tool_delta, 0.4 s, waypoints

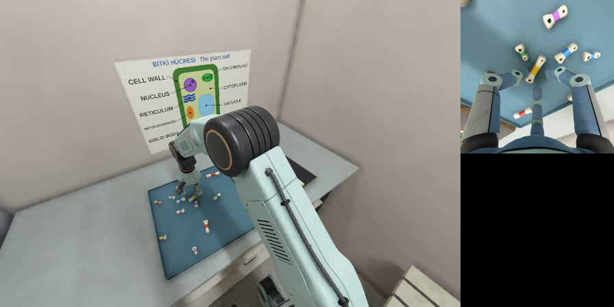R -169 602 455, 0 100 1, -73 0 69, 34, tips 0 -25 146, 21 12 146, -22 13 147. Base. Camera 646, 0 64 77, 100 0 0

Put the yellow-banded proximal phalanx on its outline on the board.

R499502526499501500501t500500500i500500500m500500500 B500500500
